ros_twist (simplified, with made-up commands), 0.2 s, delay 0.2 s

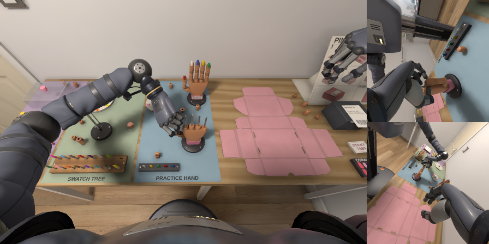R 441 -409 324, 0 0 -100, 8 100 0, 23, tips 15 28 125, 24 65 126, 6 66 126, -9 40 66, -21 39 59. L 416 14 127, 3 -63 -78, 100 8 -2, 13, tips 14 -26 106, 18 -66 107, 6 -43 67, -10 -42 59, -22 -40 54. Base. Head 0 56. Camera 122 0 589, 56 0 -83, 0 -100 0

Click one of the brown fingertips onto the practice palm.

right_twist: {linear: {x: 0.000, y: 0.000, z: 0.000}, angular: {x: 0.00, y: 0.00, z: 0.00}}
right_gripper: {position: 0.024}
right_thumb: {thumb_x: 0.000, thumb_y: 0.000, thumb_z: 0.000}
right_index: {index_x: 0.000, index_y: 0.000, index_z: 0.000}
right_middle: {middle_x: 0.000, middle_y: 0.000, middle_z: 0.000}
right_ring: {ring_x: 0.000, ring_y: 0.000, ring_z: 0.000}
right_little: {little_x: 0.000, little_y: 0.000, little_z: 0.000}
left_twist: {linear: {x: -0.002, y: -0.005, z: 0.024}, angular: {x: 0.00, y: 0.00, z: 0.00}}
left_gripper: {position: 0.014}
left_thumb: {thumb_x: 0.000, thumb_y: 0.000, thumb_z: 0.000}
left_index: {index_x: 0.000, index_y: 0.000, index_z: 0.000}
left_middle: {middle_x: 0.000, middle_y: -0.004, middle_z: 0.006}
left_ring: {ring_x: 0.000, ring_y: 0.000, ring_z: 0.005}
left_little: {little_x: 0.000, little_y: 0.003, little_z: 0.006}
cmd_vel: {linear: {x: 0.000, y: 0.000}, angular: {z: 0.00}}
head: {pan: 0.00, tilt: 0.00}
